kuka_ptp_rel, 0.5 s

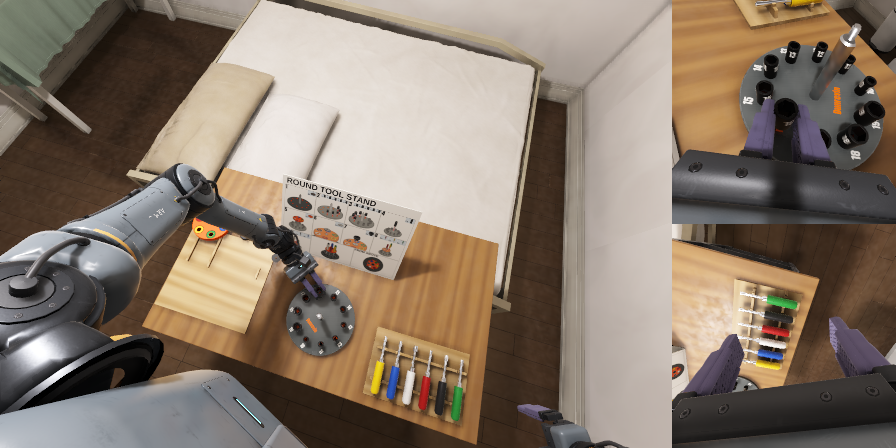R joints 78 82 -108 123 -65 -17 -8, 300 -400 318, 0 0 -100, -71 -71 0, 94. L joints 42 36 -122 60 2 43 -155, 280 167 65, -17 -81 -56, -98 21 -1, 23. Torso joints 747. Base. Camera 204 34 1014, 29 22 -93, 61 -79 0

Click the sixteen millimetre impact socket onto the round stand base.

R: PTP_REL {A1 0.04, A2 -0.02, A3 0.03, A4 -0.06, A5 -0.03, A6 0.03, A7 -0.02}
L: PTP_REL {A1 -1.08, A2 -2.41, A3 0.08, A4 -4.25, A5 0.01, A6 2.42, A7 0.00}
L: GRIP(0.3)
